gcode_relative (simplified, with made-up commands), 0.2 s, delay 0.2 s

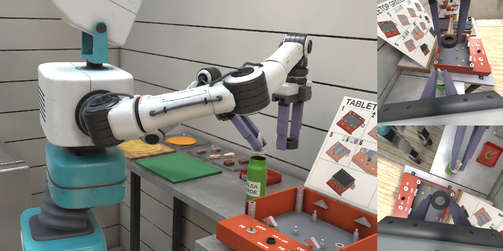R 543 -220 239, 0 0 -100, 89 45 0, 56. L 529 -99 203, 36 -64 -68, -87 -49 0, 21. Base. Camera -167 -1221 572, 38 90 -24, 92 -38 4

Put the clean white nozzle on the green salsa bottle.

T1 G91 G1 X0.0 Y0.0 Z0.0 A0.0 B0.0 C0.0 S50.5
T2 G91 G1 X0.5 Y0.2 Z-6.0 A0.0 B0.0 C0.0 S17.1
